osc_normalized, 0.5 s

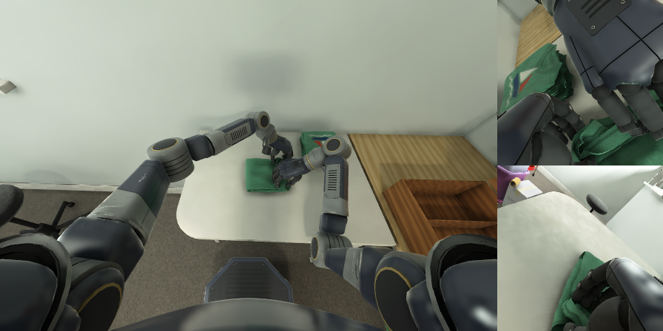R 435 -140 837, 0 13 -99, -4 99 13, 28, tips 15 25 124, 21 69 126, 4 68 125, -13 69 122, -28 71 109. L 552 -137 837, 0 3 -100, -4 100 3, 29, tips 15 -25 124, 21 -69 125, 4 -69 125, -13 -70 121, -28 -72 109. Base. Head 0 54. Camera 107 -1 1420, 58 0 -81, 0 -100 0

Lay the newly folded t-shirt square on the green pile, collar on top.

[-0.001, -0.013, 0.001, -0.038, -0.010, -0.001, 0.25, -0.001, -0.018, -0.001, 0.000, 0.015, -0.001, -0.001, 0.016, -0.005, 0.000, 0.017, 0.000, -0.001, 0.016, 0.000, -0.004, -0.009, 0.003, -0.046, 0.002, 0.001, 0.26, 0.000, 0.008, 0.000, 0.000, -0.010, 0.000, 0.000, -0.018, 0.000, 0.000, -0.007, 0.000, 0.000, -0.007, 0.000, 0.000, 0.000, 0.000, 0.000, 0.000]
